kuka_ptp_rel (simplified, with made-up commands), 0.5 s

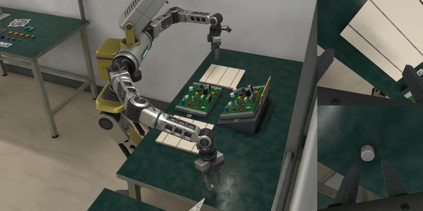R joints 93 59 -112 58 -88 63 -138, 536 -540 825, 19 -17 -97, 67 74 0, 35. L joints 86 75 -80 99 90 -96 -137, 416 405 916, 0 0 -100, 31 -95 0, 110. Torso joints 343. Base. Camera 628 -1536 1936, -23 78 -59, 97 25 -5

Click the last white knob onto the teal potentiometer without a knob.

R: PTP_REL {A1 0.26, A2 1.54, A3 -0.41, A4 3.44, A5 -1.32, A6 -0.43, A7 2.21}
